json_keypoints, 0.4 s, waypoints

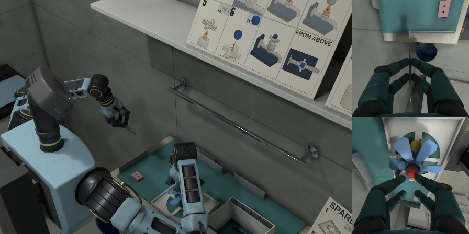R 420 -134 119, 16 32 -93, -98 -7 -19, 17, tips 18 -17 131, 19 17 131, -19 16 131, -19 -16 131. L 447 234 180, 33 -1 -94, -94 1 -33, 0, tips 19 6 131, 19 -8 130, -19 -7 131, -19 6 131. Camera -334 -983 1264, 53 60 -60, 72 -69 -5
{"right": {"points": [400.1, -172.4, 230.8, 437.7, -132.7, 122.4, 401.3, -135.2, 115.2], "thumb": [18.3, -16.7, 131.2], "index": [18.6, 16.7, 131.0], "middle": [-18.6, 16.2, 130.9], "ring": [-18.6, -16.4, 130.8]}, "left": {"points": [407.5, 234.5, 293.4, 437.9, 233.9, 176.9, 456.8, 233.8, 183.5], "thumb": [18.5, 5.8, 130.5], "index": [18.6, -7.6, 130.3], "middle": [-18.6, -6.6, 130.7], "ring": [-18.6, 6.5, 130.6]}}

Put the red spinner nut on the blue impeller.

{"right": {"points": [392.4, -168.3, 230.5, 413.2, -130.9, 117.6, 399.5, -151.1, 111.2], "thumb": [18.3, -10.8, 129.2], "index": [18.6, 9.2, 128.9], "middle": [-18.6, 8.9, 128.7], "ring": [-18.6, -9.6, 128.6]}, "left": {"points": [407.4, 234.6, 293.5, 437.8, 233.9, 177.0, 456.7, 233.8, 183.6], "thumb": [18.5, -6.3, 124.5], "index": [18.6, 13.9, 118.0], "middle": [-18.6, 15.7, 117.5], "ring": [-18.6, -15.8, 117.4]}}
